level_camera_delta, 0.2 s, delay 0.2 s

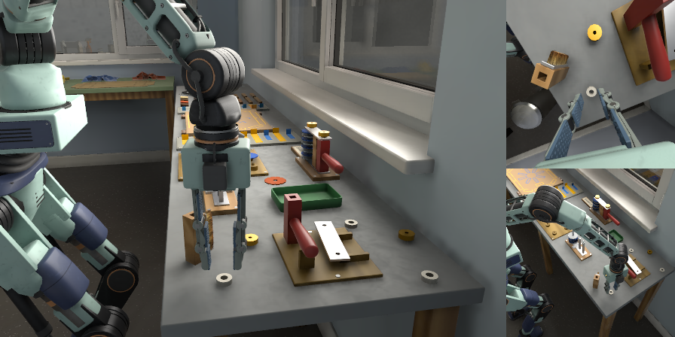R -54 341 576, 0 100 0, 100 0 -1, 36. Base. Camera 384, 0 33 95, 100 1 0

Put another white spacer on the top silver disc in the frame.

R501501501499500500500 B500500500
